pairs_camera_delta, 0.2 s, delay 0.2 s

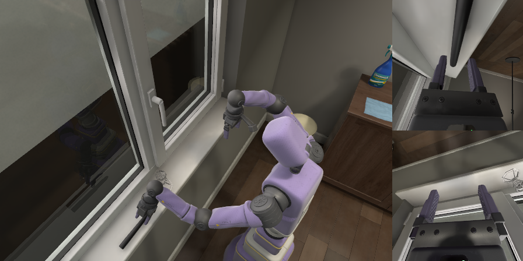R 149 0 1101, 1 66 75, -66 57 -49, 68. L -223 365 1101, -37 81 46, 83 51 -22, 36. Camera 1122, -1 -66 -75

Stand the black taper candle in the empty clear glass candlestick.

R: position x=+0 y=+0 z=+0 rotation rx=+0.0 ry=+0.0 rz=+0.1 | L: position x=-19 y=+23 z=+3 rotation rx=+6.1 ry=+4.8 rz=-2.5
